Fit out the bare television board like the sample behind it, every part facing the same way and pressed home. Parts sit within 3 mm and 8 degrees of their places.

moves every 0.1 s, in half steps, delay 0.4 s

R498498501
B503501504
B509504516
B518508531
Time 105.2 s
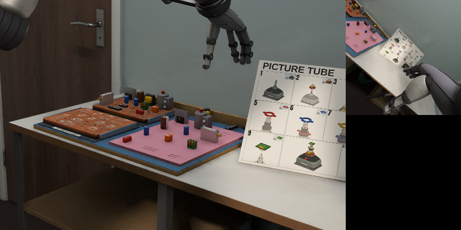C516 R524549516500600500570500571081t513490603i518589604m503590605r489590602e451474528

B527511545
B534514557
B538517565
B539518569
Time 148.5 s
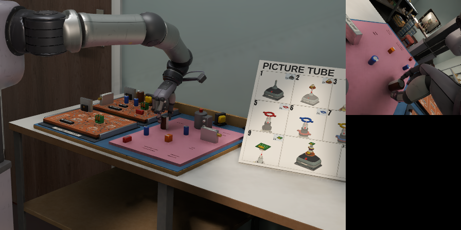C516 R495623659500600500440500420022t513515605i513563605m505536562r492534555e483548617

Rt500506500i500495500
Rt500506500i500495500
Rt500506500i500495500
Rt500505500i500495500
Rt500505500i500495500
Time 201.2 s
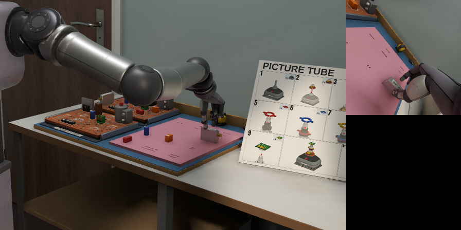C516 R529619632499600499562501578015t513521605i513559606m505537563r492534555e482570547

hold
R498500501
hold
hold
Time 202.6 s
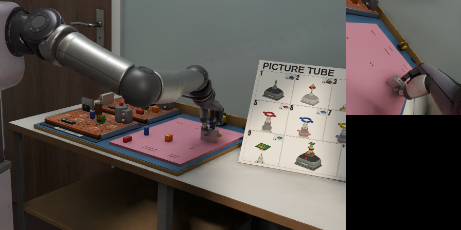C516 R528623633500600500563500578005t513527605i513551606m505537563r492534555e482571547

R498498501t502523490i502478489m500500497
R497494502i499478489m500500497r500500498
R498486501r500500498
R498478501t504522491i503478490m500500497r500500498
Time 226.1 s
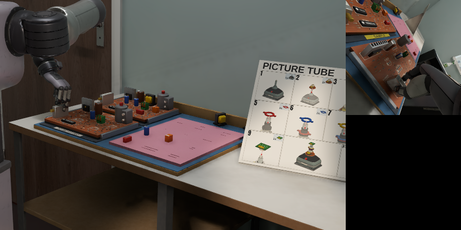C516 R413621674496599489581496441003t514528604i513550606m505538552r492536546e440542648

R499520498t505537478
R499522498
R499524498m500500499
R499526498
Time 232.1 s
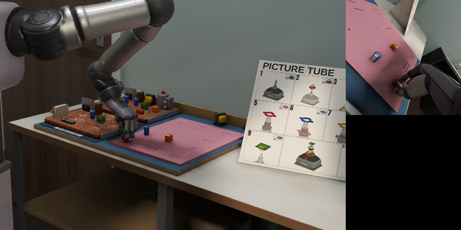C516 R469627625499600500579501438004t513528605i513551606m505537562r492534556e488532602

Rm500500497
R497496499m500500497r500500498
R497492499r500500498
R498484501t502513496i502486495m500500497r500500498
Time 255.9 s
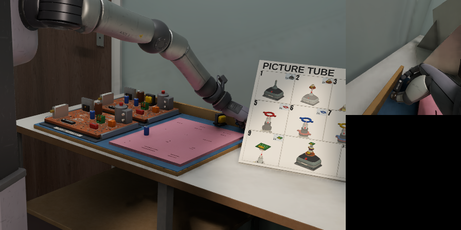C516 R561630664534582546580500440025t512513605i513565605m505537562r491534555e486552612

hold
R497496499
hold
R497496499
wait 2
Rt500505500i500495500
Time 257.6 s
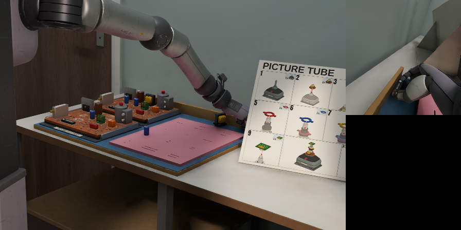C516 R561627665534582546580500440018t512519605i512560605m505537562r491534555e487550612

R426454497500452500500r500501499
R416462499501444502500
R408466498501440502500
R400470499501434502500
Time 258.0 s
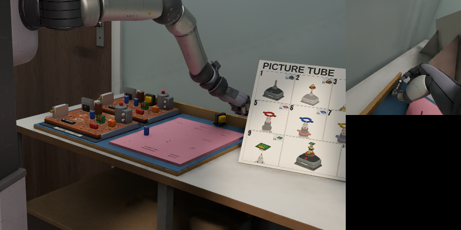C516 R555616665528582550588499452017t512519605i513560605m505537559r491534552e493532608

R393474500500428500500
R387478501500424500500
R384482504500420500500
R384486504500420500500
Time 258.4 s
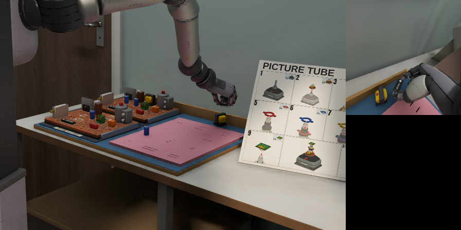C516 R540610665509582557599500485017t512519605i513560605m505537558r491535551e498519598

R384488504500418500500
R384490504500420500500
R382494505500420500500
R383496506500420500500
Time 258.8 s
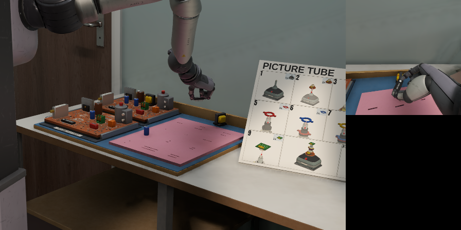C516 R519606665482582555595500532017t512519605i513560605m505537558r491535551e502515586

R383500506500418500500
R383502506500418500500
R383504506500420500500
R383506506500420500500
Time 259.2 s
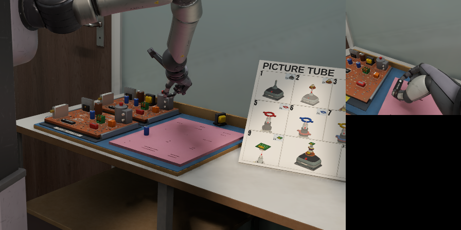C516 R497605666458582539568500573017t512519605i513560605m505537558r491535551e504517578

R380508508500420500500
R378512509500420500500
R375516509501420502500
R376522506501420502500
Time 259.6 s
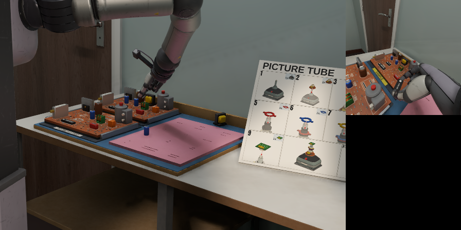C516 R475605666444582514524500597017t512519605i513560605m505537558r491535551e505524578

R376528506500422500500
R376544506500422500500
R381558507500426500500
R410562504500446500500
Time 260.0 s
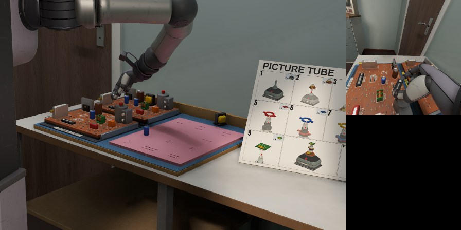C516 R453608667445582485473500596017t512519605i513560605m505537558r491535551e502531590

R444556500500468500500
R476540498500486500500t501505499r500500499
R491524496
R497510499
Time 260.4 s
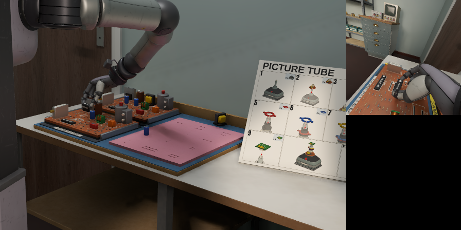C516 R432616667458582461432500573017t512519605i513560605m505537558r491535551e492539609

hold
hold
hold
hold
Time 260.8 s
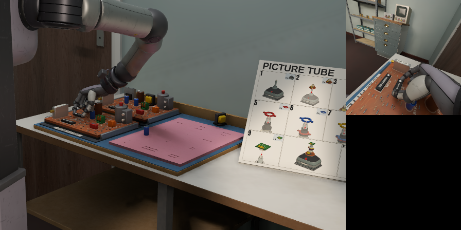C516 R428623667462582457425500566017t513519605i513560605m505537558r491535551e485546616

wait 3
R496504500498498501500
R496508500497498502500
R496510500
R496510500498500501500
hold
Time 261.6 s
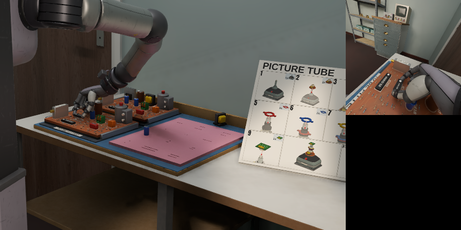C516 R428624667462582457425500566017t513519605i513560605m505537558r491535551e484546616

R497504499
hold
hold
Rt500504499i500496499
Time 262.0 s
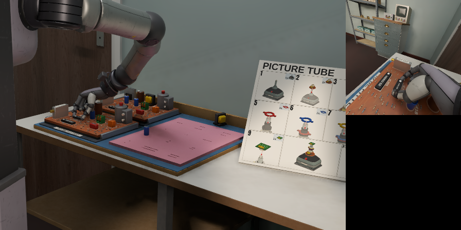C516 R427625667461581455425500566017t513519605i513560605m505537558r491535551e483548617

Rt500501500i500499500
Rt500499500i500501500
Rt500498500i500502500
Rt500497500i500504500
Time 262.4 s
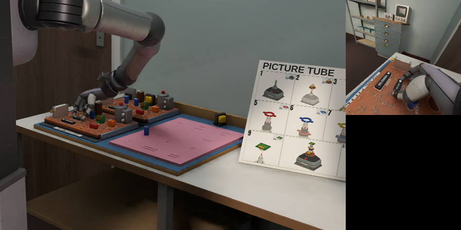C516 R428626667461581455425500566017t513519605i513560605m505537558r491535551e483548617

Rt500495500i500505500
Rt499494500i500506500m500500502r500500502
Ri500505500m500500503r500499503
Rt499496500i500504500m500500504r500499504
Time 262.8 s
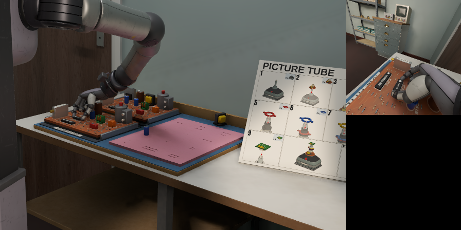C516 R427626667461581455425500566019t513517605i513561605m505537558r491535551e483548617

Ri500501500
Rt499498500i500499500
R500496500r500500501
R499492498503500498500t499503500i500498500
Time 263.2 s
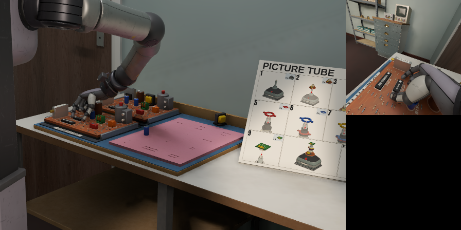C516 R427626667461580455425500566027t513512605i513567605m505537560r491534553e483548617

R496486498514500489500t500506500i500496500m500500498r500500499
R494482494528500477500m500500497r500500498
R493484492537500469500t500499500i500501500m500500501r500500501
R493488492538500466500i500502500
R491492493534500471500
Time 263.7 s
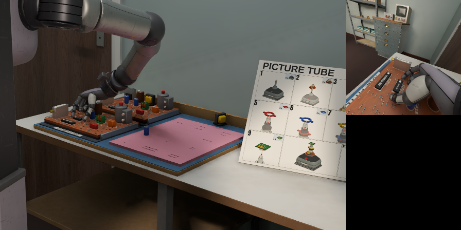C516 R428625667461581455425500566028t513511605i513567605m505537562r491534555e483548617

R492494495528500477500t500499500
R495496496519500484500
R498498497512500488500
hold
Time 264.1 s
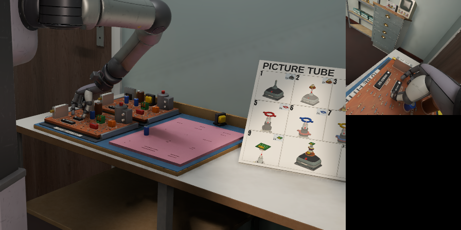C516 R427624667476593473425500566025t513514605i513565605m505537562r491533555e487538615

hold
hold
hold
hold
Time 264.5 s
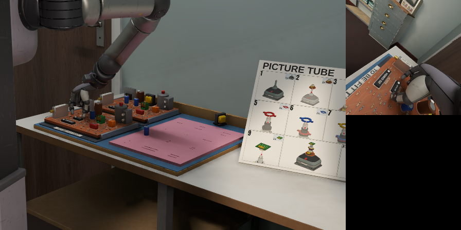C516 R427623667488598486425500566026t513513605i513566605m505537562r491534556e485530617

hold
R496500500
hold
hold
R497498499
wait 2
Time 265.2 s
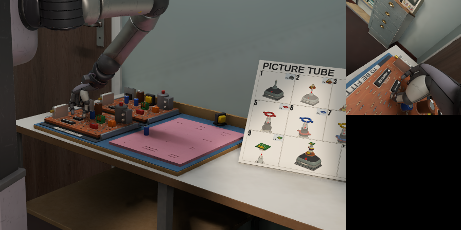C516 R427623667489598487425500566026t513513605i513566605m505537562r491534556e485529618

Rt500506500i500495500
hold
Ri500495500
Rt500505500i500495500
Rt500505500i500495500
Ri500495500
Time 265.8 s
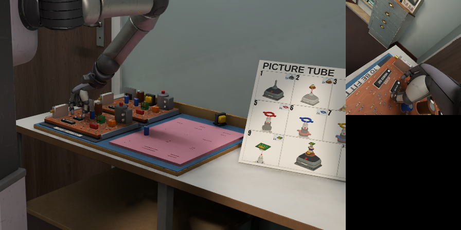C516 R427623667489598487425500566023t513515605i513564605m505537562r491534556e485529618

Rt500505500i500495500
Rt500505500i500495500
Rt500505500i500495500
Rt500505500i500495500
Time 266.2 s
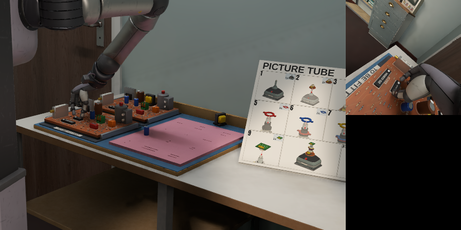C516 R427623667489598487425500566014t513521605i513558605m505537562r491534556e485529618

Rt500505500i501495500
Rt500505500i501495500
Rt500505500i501494500
Rt499505500i500495500
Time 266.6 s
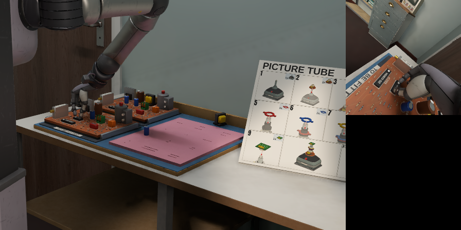C516 R427623667489598487425500566006t513526605i513552606m506537562r491534556e485529618

R497504499t499506500i500495500
R497510499t500505498i500494498r500500499
R497514499t502514494i503485494m500500498r500500498
R499516498t503524489i505477489m500500497r500500497
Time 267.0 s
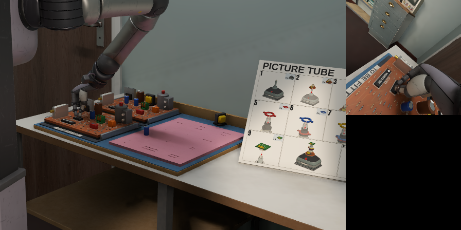C516 R427623667489598487425500566000t513532605i514546606m505537562r491534556e485529618

R497518499t504529485i506473484
R497522499m500500497r500500498
R498526501t505527485i506475485m500500497r500500498
R500530500t505527485i506477485r500500498
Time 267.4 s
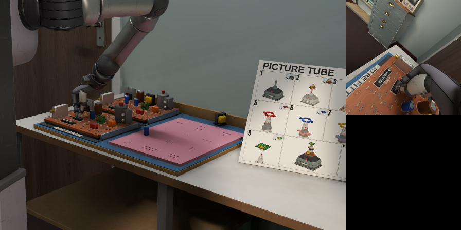C516 R427624667489598487425500566000t512534604i514542605m506537562r491534555e485529618

R502530499t505526485i506478486m500500497r500500498
Rt505525486r500500498
R503530501t504517491i505485492m500500497r500501498
R502530499t504516492i504485492r500501498
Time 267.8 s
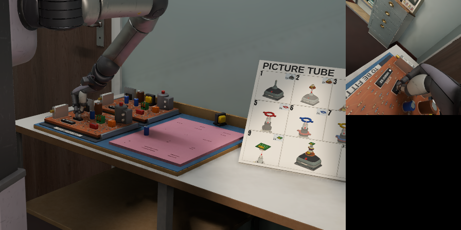C516 R427624666489599487425500566000t511535604i515540604m506537558r491534552e484530619

R503530498497500499500t505525487i506478486m500500498r500501498
R503530498i506478486m500501498r500501498
Ri506477486
Rr500501499
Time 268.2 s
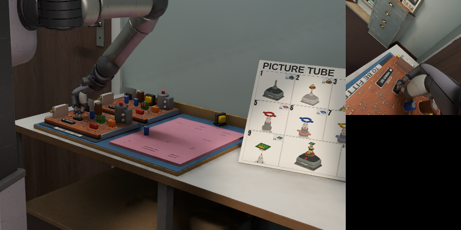C516 R427625666489599487425500566000t510536603i514540604m506537555r491534549e484530618

Rt506526488r500501499
hold
R502524499t505523490i504480489m500500501r500500501
R502512499t504508497i501494496m500499504r500499504
R502504499t503490501i499511501m500500505r500498506
R500500500t503483502i498518501m500498507r500499504
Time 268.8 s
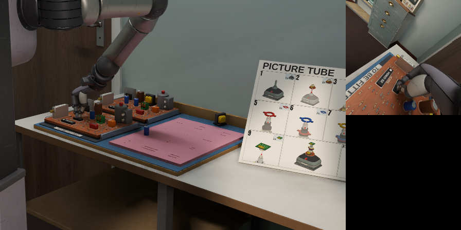C516 R427625666489599487425500566000t510536603i515540604m506538552r491536547e484530619

R513486495m500498504r500500505
R534462482500498500500t501486501i498514501m500499503r500499504
R567448468500498500500m500500502
R600452453498496501500t500498500i500501500
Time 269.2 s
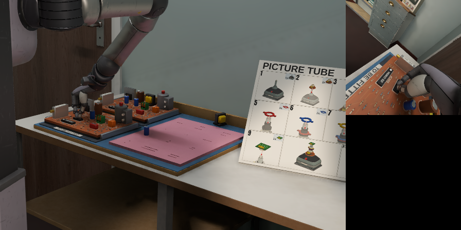C516 R427624666489598486425501566000t511535603i514544604m506537557r491535551e485529618

R626466442
R637478438497496502500m500501501
R641490436497496502500t500501500
R639500437497496502500
